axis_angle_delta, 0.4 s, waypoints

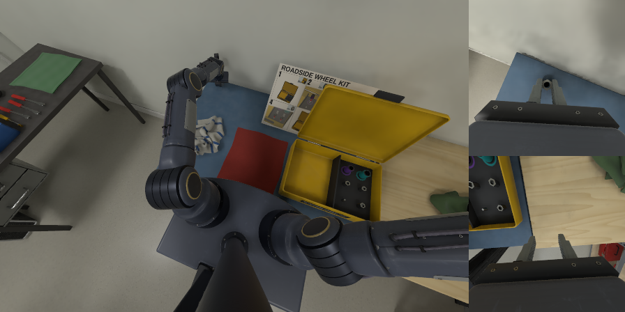R 233 -612 213, 0 0 -100, 0 -100 0, 46. L 752 384 23, 44 14 -89, 30 -95 0, 18. Base. Head 21 67. Camera 28 20 785, 37 14 -92, 35 -94 0

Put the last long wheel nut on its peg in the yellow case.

right position: 0.0 0.0 0.1
left position: -1.0 -1.7 8.8; gripper: 0.0
base: 0.0 0.0 0.0
